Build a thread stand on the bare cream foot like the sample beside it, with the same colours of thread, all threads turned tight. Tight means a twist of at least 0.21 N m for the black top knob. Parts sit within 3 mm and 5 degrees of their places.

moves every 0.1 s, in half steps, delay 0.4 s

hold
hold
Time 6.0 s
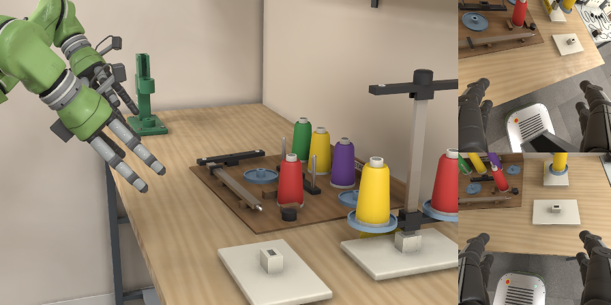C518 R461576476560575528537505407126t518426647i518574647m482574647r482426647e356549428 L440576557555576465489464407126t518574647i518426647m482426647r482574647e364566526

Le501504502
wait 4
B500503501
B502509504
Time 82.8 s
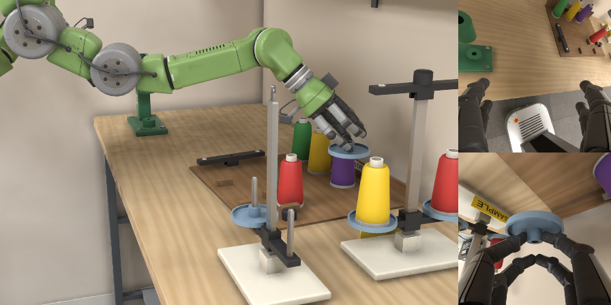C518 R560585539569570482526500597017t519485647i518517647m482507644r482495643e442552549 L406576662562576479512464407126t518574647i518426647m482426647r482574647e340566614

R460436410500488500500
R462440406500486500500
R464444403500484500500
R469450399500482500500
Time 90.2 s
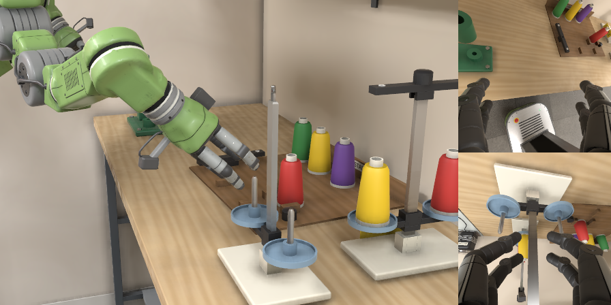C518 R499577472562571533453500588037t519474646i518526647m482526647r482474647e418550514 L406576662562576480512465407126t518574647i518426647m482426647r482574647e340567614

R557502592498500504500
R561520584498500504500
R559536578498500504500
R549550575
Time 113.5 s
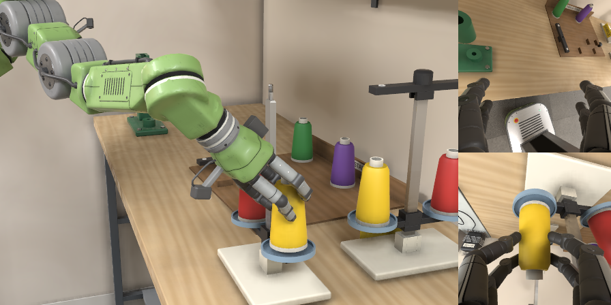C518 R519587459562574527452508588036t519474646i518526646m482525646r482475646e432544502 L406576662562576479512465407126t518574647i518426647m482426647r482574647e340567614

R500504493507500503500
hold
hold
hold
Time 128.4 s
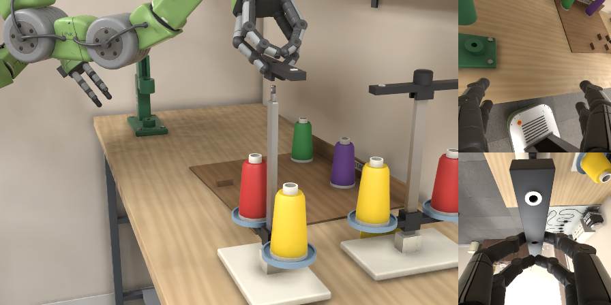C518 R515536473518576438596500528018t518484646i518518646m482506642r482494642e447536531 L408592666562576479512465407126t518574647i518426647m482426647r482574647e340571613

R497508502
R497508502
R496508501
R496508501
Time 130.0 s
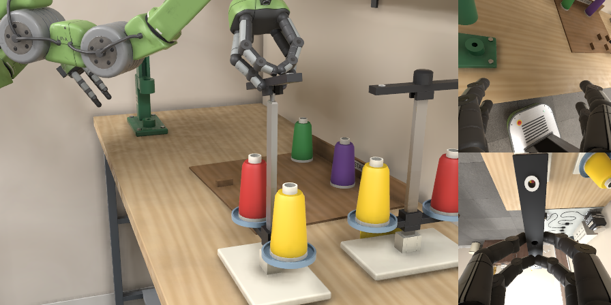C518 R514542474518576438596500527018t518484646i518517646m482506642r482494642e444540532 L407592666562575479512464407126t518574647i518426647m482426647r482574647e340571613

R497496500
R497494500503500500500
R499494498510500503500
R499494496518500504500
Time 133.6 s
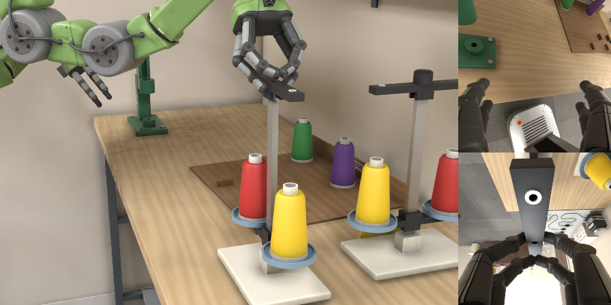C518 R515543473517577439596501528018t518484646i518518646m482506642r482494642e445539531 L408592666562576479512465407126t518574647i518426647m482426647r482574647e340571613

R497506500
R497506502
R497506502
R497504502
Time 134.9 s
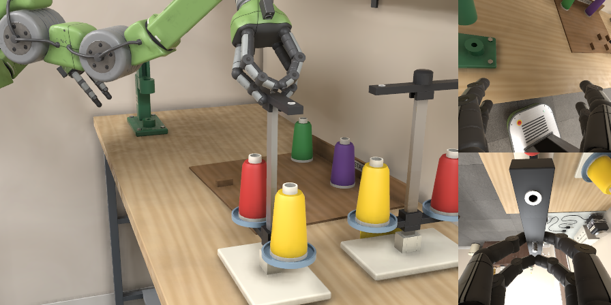C518 R515548473517577439596501528018t518484646i518518646m482506642r482494642e443542532 L408592666562576479512465407126t518574647i518426647m482426647r482574647e340571613

R497496502t500498500i500502500m500502500r500498500
R493480515t500494500i500506500m500509501r500492501
R490464527t500490500i500510500m500516503r500484503
R487454537i500508500m500517503r500483503
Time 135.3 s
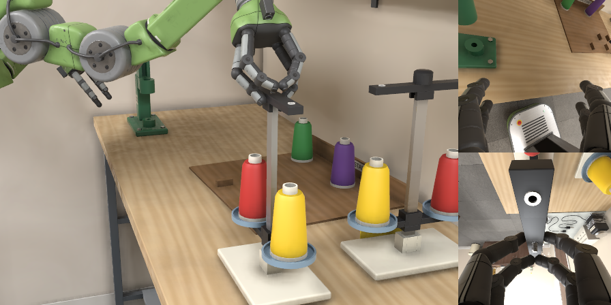C518 R515548473517577439596501528021t518482646i518519646m482507642r482492642e443542532 L408592666562576479512465407126t518574647i518426647m482426647r482574647e340571613

R487454544m500513503r500487503
R497456561505498494500m500508502r500492502
R508464580509496489500
R519484592513496483500
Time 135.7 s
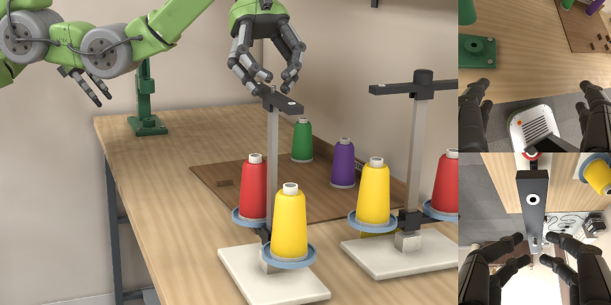C518 R514544476517577439596501528036t518474646i518526646m482518644r482483644e444541533 L408592666562576479512465407126t518574647i518426647m482426647r482574647e340571613

R526506595516494481500
R530528589520494480500m500501500r500499500
R532546578523494481500e487528517 Le500498500
R531564567527494483500
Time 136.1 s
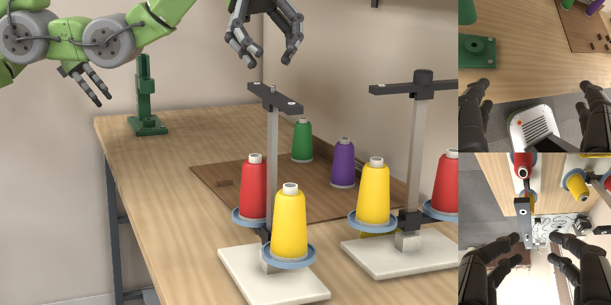C518 R515536491523578442595494530042t518471646i518529646m482528646r482472646e443537537 L408592666562576479512465407126t518574647i518426647m482426647r482574647e340571613

R527578555528494487500
R523588542528494495500
R520592535529496499500
R517596527528498505500
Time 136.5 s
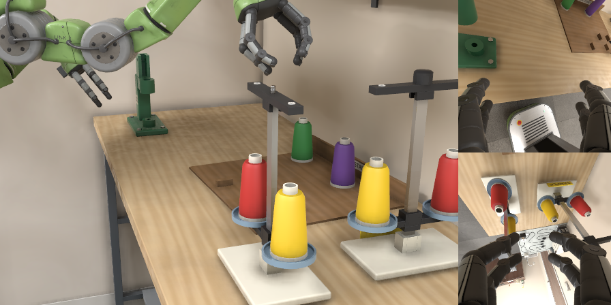C518 R522543509536582455592476531042t518471646i518529646m482529646r482471646e441539543 L408592666562576479512465407126t518574647i518426647m482426647r482574647e340571613

R514598522527498513500
R510600520524498520500
R504598516523498525500
R502600516521498529500
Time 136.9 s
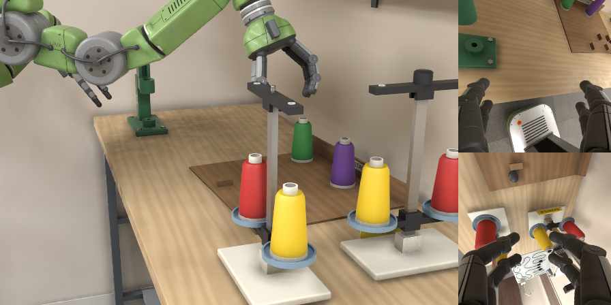C518 R528562519540588474590467528042t518471646i518529646m482529646r482471646e437546543 L408592666562576479512465407126t518574647i518426647m482426647r482574647e340571613

R500598517518498532500
R498598518512498531500
R496592515510498527500
R495574511507498520500
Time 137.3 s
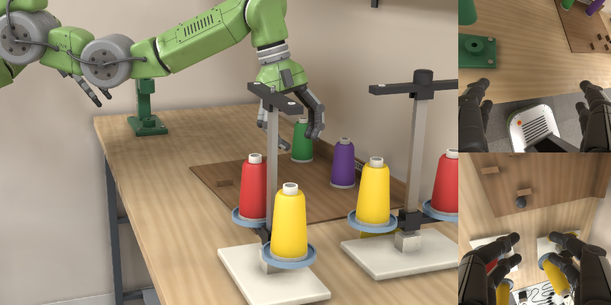C518 R530584523525596490595478524042t518471646i518529646m482529646r482471646e441547541 L408592666562576479512464407126t518574647i518426647m482426647r482574647e340571613

R496550505503500510500
R497526502
Re500510500
hold
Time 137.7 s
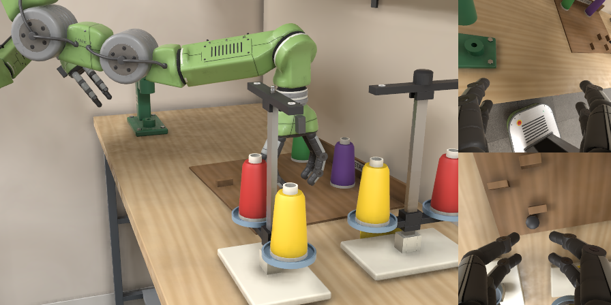C518 R529605527503600500597498524042t518471646i518529646m482529646r482471646e450544539 L408592666562576479512465407126t518574647i518426647m482426647r482574647e340571613

hold
hold
hold
R498514501t500501500i500498500m500498500r500502500
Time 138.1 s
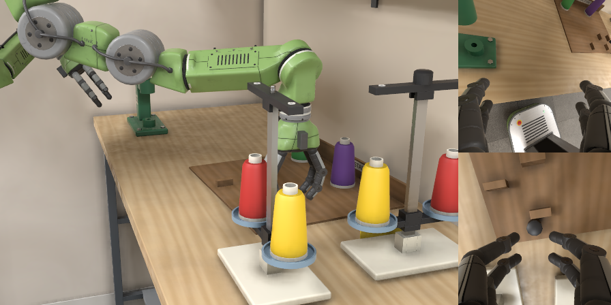C518 R529611527500600500597500524042t518471646i518529646m482529646r482471646e453545539 L408592666562576479512465407126t518574647i518426647m482426647r482574647e340571613

R498532501t500506499i500492499m500492499r500508499
R497542500t500501500i500498500m500498500r500502500
R498542501i500501500m500501500r500499500
R498538501i500503501
R498530501
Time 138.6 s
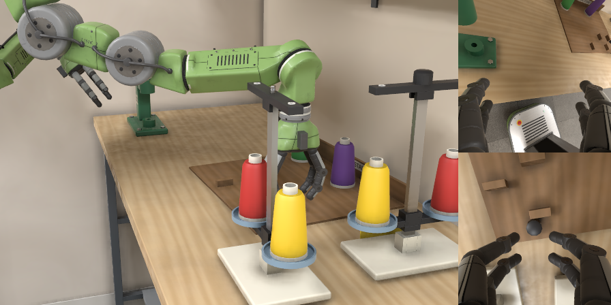C518 R529612527500600500597500524042t518471646i518529646m482529646r482471646e453545539 L408592666562576479512465407126t518574647i518426647m482426647r482574647e340571613

R497516500
hold
hold
hold
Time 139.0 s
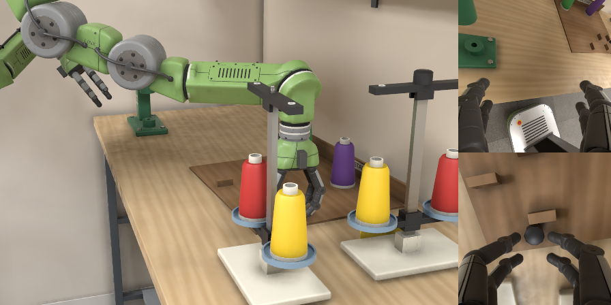C518 R529621527500600500597500524038t518473646i518527646m482527646r482473646e454547539 L408592666562576479512465407126t518574647i518426647m482426647r482574647e340571613

R498498501t500505500i500494500m500495500r500505500
Rt500510500i500489500m500490500r500510500
Rt500511500i500489500m500489500r500511500
Rt500503499i500494498m500495499r500505499
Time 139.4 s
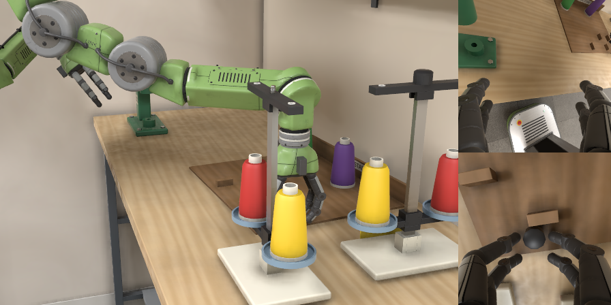C518 R529623527500600500597500524040t518473646i518528647m482528646r482472646e454548539 L408592666562576479512465407126t518574647i518426647m482426647r482574647e340571613

Rt500506497i500487495m500491496r500509496
Rt500511495i500480492m500486494r500514494
R497486500t500513495
R497462500t500515495i500480493m500489496r500511496
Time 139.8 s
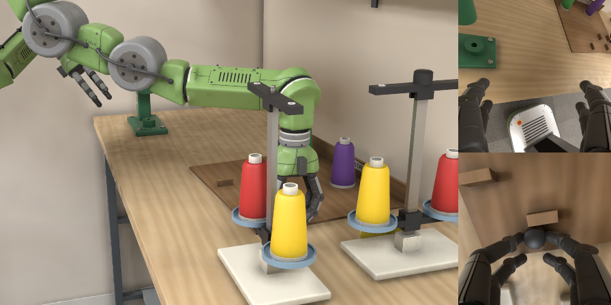C518 R529623527500600500597500524027t518479647i518522648m482519646r482481646e454548539 L408592666562576479512465407126t518574647i518426647m482426647r482574647e340571613

R496438495
R495418486t500515495m500496499r500504499
R494406477500502497500
R493398470500502493500
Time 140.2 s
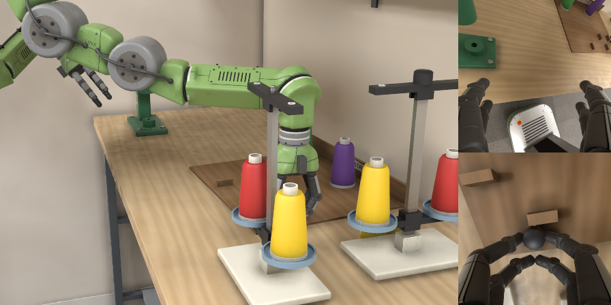C518 R529621527500600500597500524026t518479646i518520646m482507641r482493641e454548539 L408592666562576479512465407126t518574647i518426647m482426647r482574647e340571613

R490398465499502491500e485482489
R489396464497502490500e485482489
R487398465497496490500e486480488
R485398466496488488500
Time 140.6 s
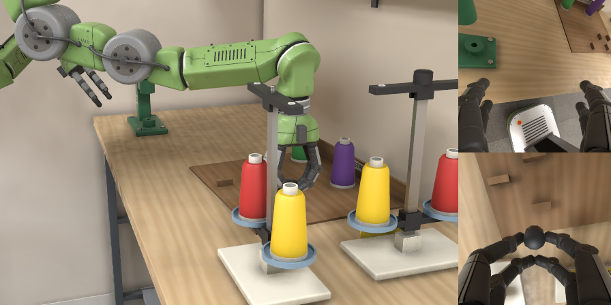C518 R529604524502600500597498523025t518479646i518521646m482506642r482494642e452544538 L408592666562576479512465407126t518574647i518426647m482426647r482574647e340571613

R488398467494476492500
R497396472492462496500
R506396474493452500500
R511398470494448505500
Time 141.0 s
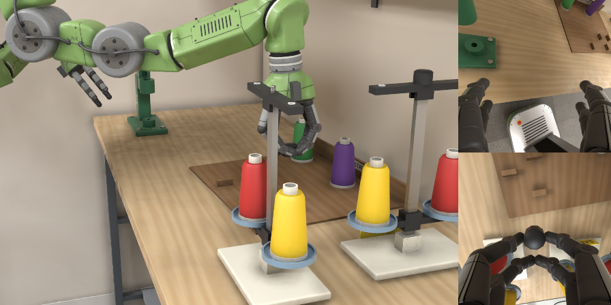C518 R527583516511599498596490525025t518479646i518521646m482506642r482494642e448541535 L408592666562576479512465407126t518574647i518426647m482426647r482574647e340570613

R509402461495446506500e530408473 Le500502500
R501408450496444508500e522398469 Le500504500
R491416440497444510500e517406466 Le500504500
R481424430497444510500
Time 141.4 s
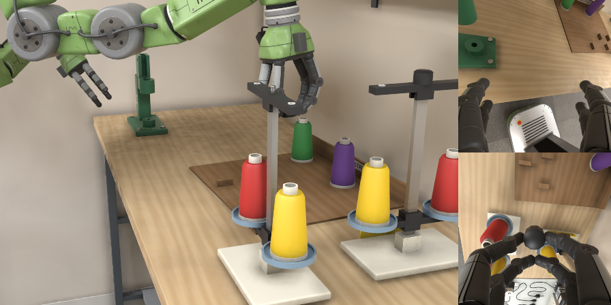C518 R527561510514599497585489552025t518480646i518521646m482506642r482494642e449532532 L408592666562576479512465407126t518574647i518426647m482426647r482574647e340570613

R474438420496446508500
R470452413497446507500
R469472419497448507500
R470492431497452507500
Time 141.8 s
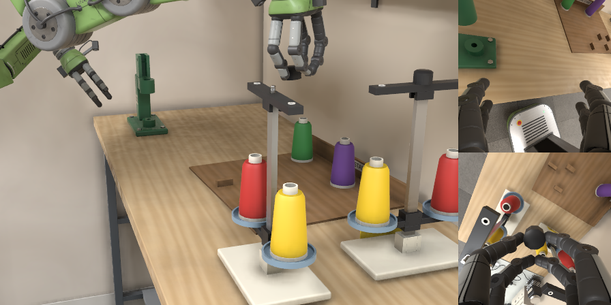C518 R527543499509600499557496582025t518480646i518521646m482506642r482494642e455512526 L408592666562576479512464407126t518574647i518426647m482426647r482574647e340571613

R477514450499460506500
R486530473499470506500e499516486
R492530489498482504500e499516496
R496514498498492501500e499510498
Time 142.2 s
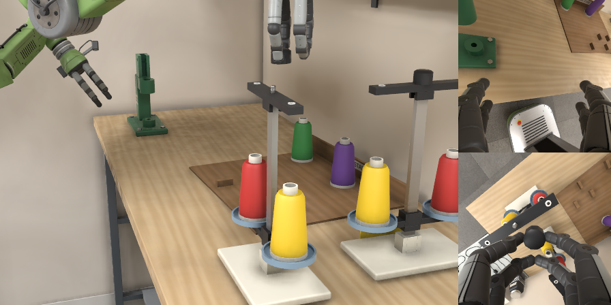C518 R522535481503600500522499598025t518480646i518521646m482506642r482494642e456501516 L408592666562576479512465407126t518574647i518426647m482426647r482574647e340571613

R496500501e499506498
hold
R496498501
R496500501
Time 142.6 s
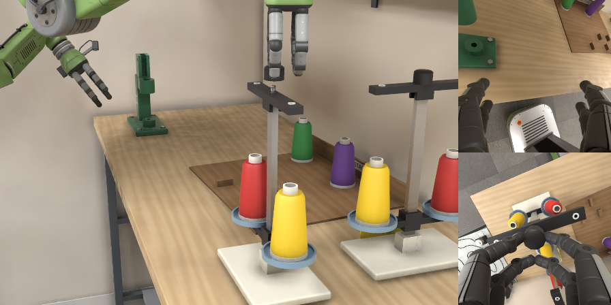C518 R519541475499600500503500600025t518480646i518521646m482506642r482494642e457503512 L408592666562576479512465407126t518574647i518426647m482426647r482574647e340571613

R494504502
R494506502
R496506501
R496506501
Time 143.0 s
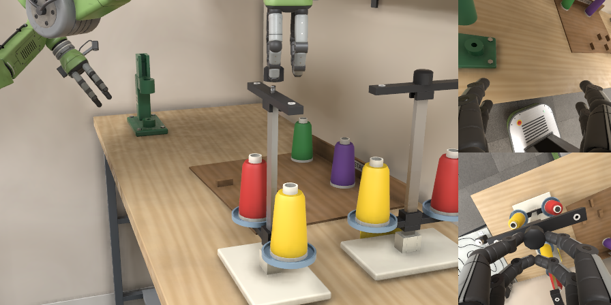C518 R519540475500600500502500600025t518480646i518521646m482506642r482494642e456504512 L408592666562576479512465407126t518574647i518426647m482426647r482574647e340571613

R497506502502500499500
R497506502
R496506501
R496504501e498502501
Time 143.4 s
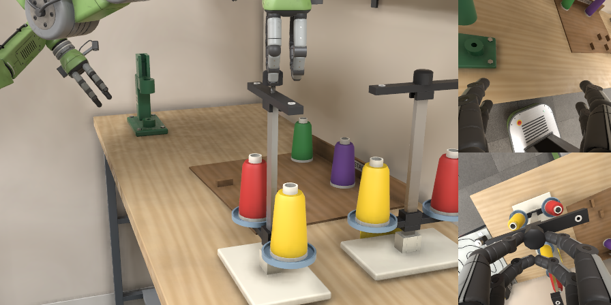C518 R519542475500600500502500600025t518480646i518521646m482506642r482494642e456505512 L408592666562576479512465407126t518574647i518426647m482426647r482574647e340571613

Re498498501
hold
hold
hold
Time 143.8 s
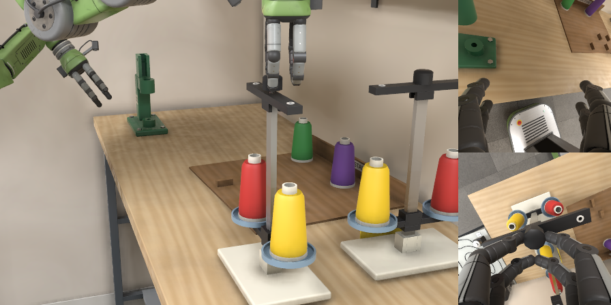C518 R519544475500600501502499600025t518479646i518521646m482506642r482494642e456507512 L408592666562576479512465407126t518574647i518426647m482426647r482574647e340571613

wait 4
R496496495500538500500
R495496489500580500500
R489496485500606500500e494486495
R485496486499614498500e494500495
R483496487500618500500e492504496
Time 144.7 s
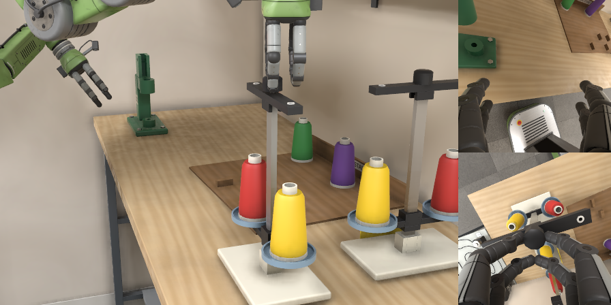C518 R519544475500600501502499600025t518480646i518521647m482506642r482494642e456507512 L408592666562576479512465407126t518574647i518426647m482426647r482574647e340571613

R481496491500620500500e493500497
R479498495500620500500e490498500 Le500500500
R477498499500620500500e488504501
R478496504500620500500e490504503
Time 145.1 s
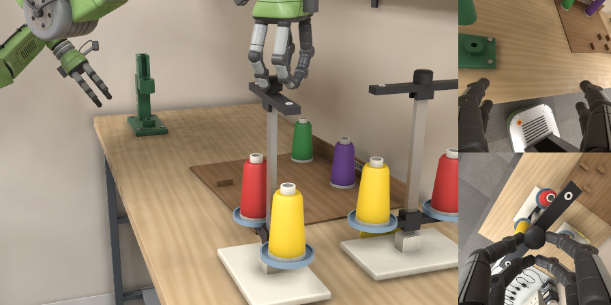C518 R517544472500600500566500575025t518480646i518521647m482506642r482494642e454505511 L408592666562576479512465407126t518574647i518426647m482426647r482574647e340571613

R480496507501622502500e489504505
R483498510501620502500e490504507
R482496513500620500500e489502508
R484496516500622500500e488502511
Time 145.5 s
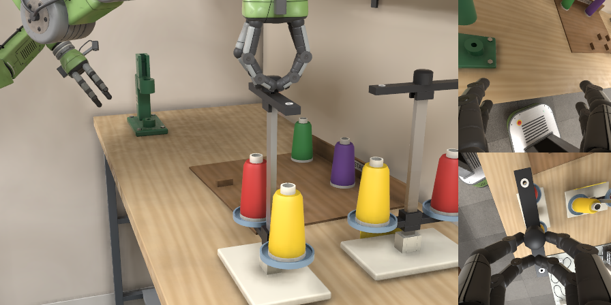C518 R514544471501600500600499498025t518480646i518521647m482506642r482494642e452505511 L408592666562576479512465407126t518574647i518426647m482426647r482574647e340571613

R488498518500622500500e493502510
R494496519500620500500e497500510
R498498518500618500500e499496508 Le500502500
R501498519500612500500e499494508
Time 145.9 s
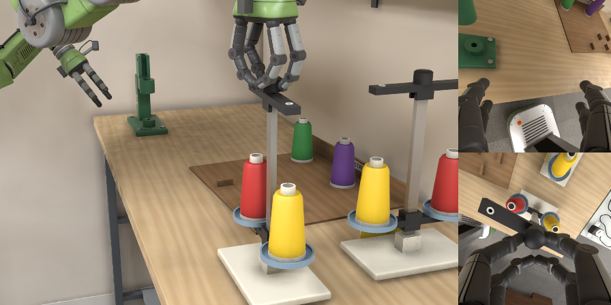C518 R511544473500600500562500422025t518480646i518521647m482506642r482494642e449506513 L408592666562576479512465407126t518574647i518426647m482426647r482574647e340571613

R503496515500596500500e502496506
R501496509500558500500
R498496504500522500500
hold
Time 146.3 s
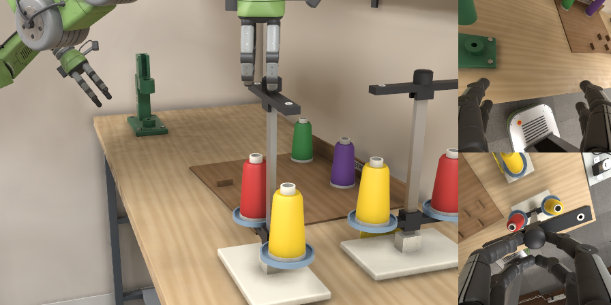C518 R510544476500600500480500402025t518480646i518521647m482506642r482494642e448506515 L408592666562576479512465407126t518574647i518426647m482426647r482574647e340571613

R496498501
Rt500510497i500484495m500497499r500503499
Rt500504499i500494499m500499500r500501500
Rt500499500i500501500m500501500r500499500
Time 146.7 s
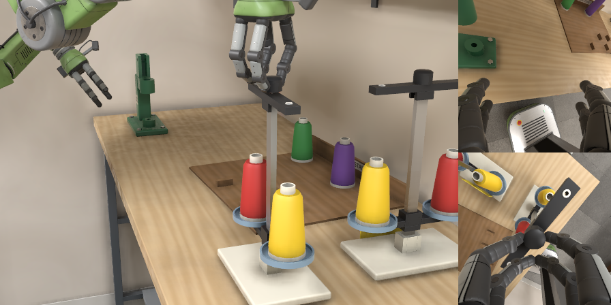C518 R511544478499600500438499421025t518480646i518521647m482506642r482494642e448505516 L408592666562576479512465407126t518574647i518426647m482426647r482574647e340571613

R497498500500496500500t500499500i500501500m500501500r500499500
R496498498500488500500t500498500i500502500m500502500r500498500
R494498495502458499500t500498500i500502500m500503500r500497500
R491498491502426499500t500495499i500504499m500508501r500492501
R492498486499404498500t500496500m500513503r500487503
R494498485499392498500i500502499m500513503r500487503
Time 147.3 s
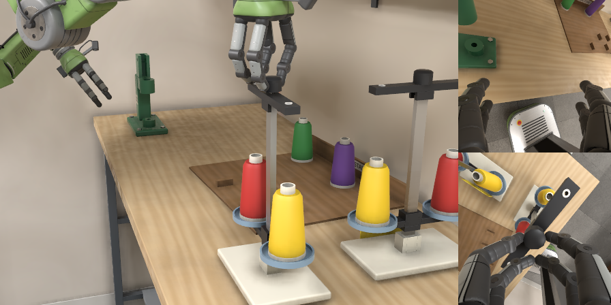C518 R511544478499600500439499421029t518478646i518523647m482508642r482493642e448505516 L408592666562576479512465407126t518574647i518426647m482426647r482574647e340571613

R498498484500388500500t500500501m500510503r500489503e506508488
R501496484500386500500m500507502e509500489
R505498486500386500500e509498489
R509498489500386500500i500500501r500498501e510496490
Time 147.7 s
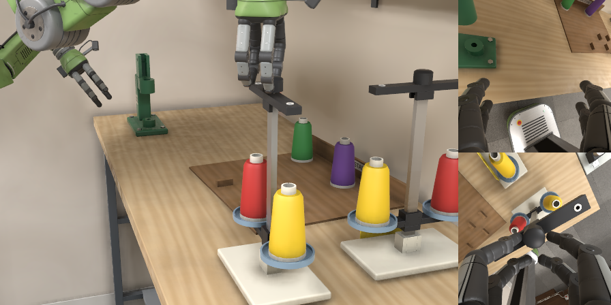C518 R510544476500600500482500402036t518474646i518526646m482514643r482486643e448508515 L408592666562576479512465407126t518574647i518426647m482426647r482574647e340571613

R510498490500388500500e511496492
R511496492499388498500e511496492
R513496498499386498500e513496493
R514498502500386500500e512496496
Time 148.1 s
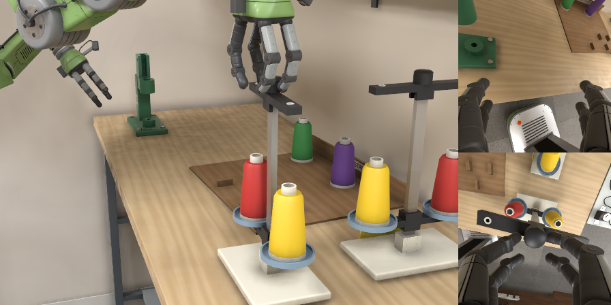C518 R511544473500600500560500420037t518474647i518526646m482525646r482476646e450508512 L408592666562576479512465407126t518574647i518426647m482426647r482574647e340571613

R514498505500386500500e513496498
R512498506500386500500e512496499
R511498509500386500500e508498501
R509498513500386500500e508500504
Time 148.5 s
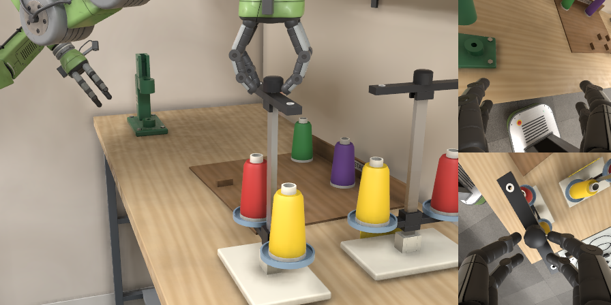C518 R514544471500600500600500490037t518474647i518527647m482525646r482474647e453507511 L408592666562576479512465407126t518574647i518426647m482426647r482574647e340572613

R506496515499388498500e505500506
R503496518499388498500e501502509
R498498518500386500500e500504507
R496498518500386500500e499504508
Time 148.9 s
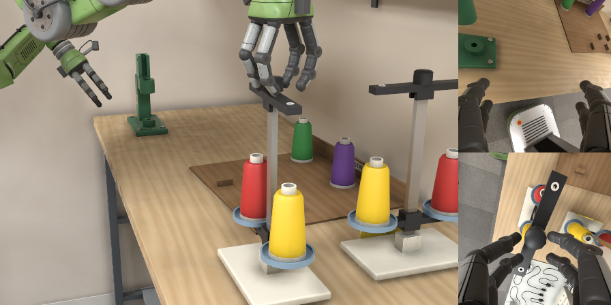C518 R517544472500600500574500568037t518474647i518527647m482525646r482474647e455506511 L408592666562576479512465407126t518574647i518426647m482426647r482574647e340572613

R493498517500386500500e496504508
R490498517500386500500e494506509
R486498515500386500500e491504509
R484498512500388500500e489502508
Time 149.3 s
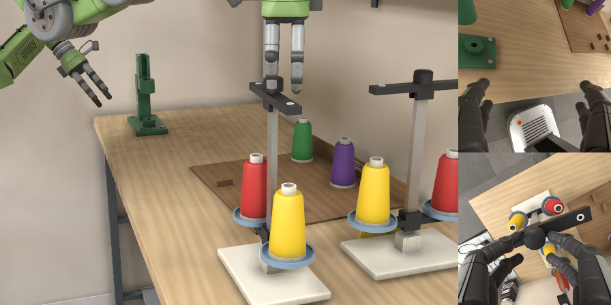C518 R519544475500600500500500600037t518474647i518526647m482525646r482474647e455507512 L408592666562576479512465407126t518574647i518426647m482426647r482574647e340572613

R481498508500388500500e489504505
R480498507500388500500e488504504
R480498502500394500500e490506503
R483496500500410500500e493504500
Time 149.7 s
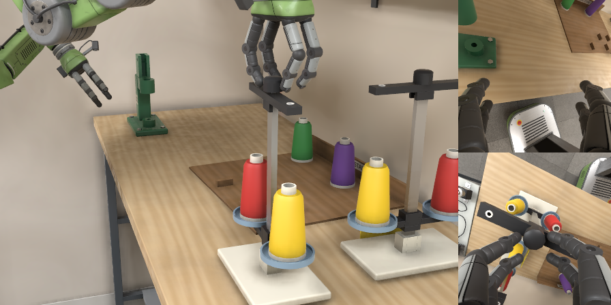C518 R517544479500600500426500567037t518474647i518526647m482525646r482474647e454508514 L408592666562576479512465407126t518574647i518426647m482426647r482574647e340572613

R490498500500446500500e497502500
hold
hold
hold
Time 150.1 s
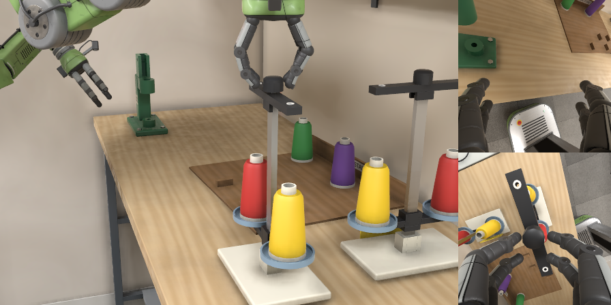C518 R514544480500600500400500493037t518474647i518527647m482525646r482474647e451509516 L408592666562576479512465407126t518574647i518426647m482426647r482574647e340571613

R496498501500500500500t500504500i500496500m500498500r500503500
Rt500506500i500494500m500496500r500505500
R498498501r500505500
Rt500506500i500494500m500496501r500505500
